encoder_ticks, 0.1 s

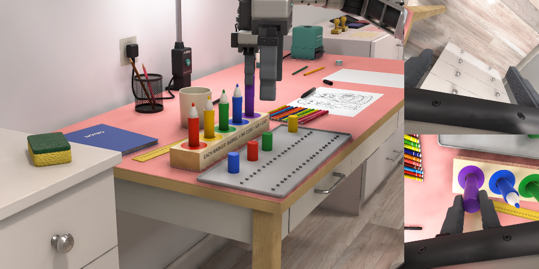R joints 115 53 -107 89 -76 94 -147, 477 -301 888, 1 0 -100, -2 100 0, 23. L joints -15 130 34 98 131 -97 28, 374 323 1021, 0 0 -100, 0 100 0, 110. Torso joints 240. Base. Camera 306 1178 1212, 18 -94 -30, -98 -19 -1
3355,2648,834,3058,1188,3112,380,23,1877,3529,2440,3163,3533,949,2369,110,240,0,0,2048

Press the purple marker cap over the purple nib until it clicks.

3357,2651,838,3060,1191,3119,381,36,1879,3529,2441,3161,3534,946,2368,110,239,0,0,2048
